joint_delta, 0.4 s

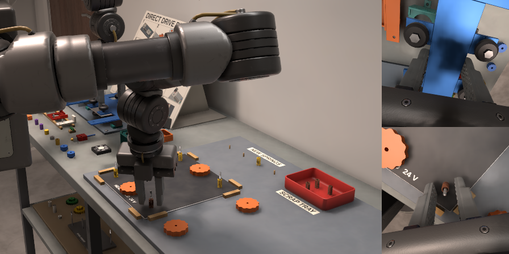R joints 96 18 -111 136 -66 -19 147, 367 -103 899, 10 17 -98, 84 -54 0, 26. L joints 118 40 -124 134 -65 5 96, 403 277 974, 0 0 -100, -99 -13 0, 44. Torso joints 741. Camera 15 -1104 1456, 38 85 -36, 91 -41 -1

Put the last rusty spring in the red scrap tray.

R491500497494501491493481 L501500501501500501501490
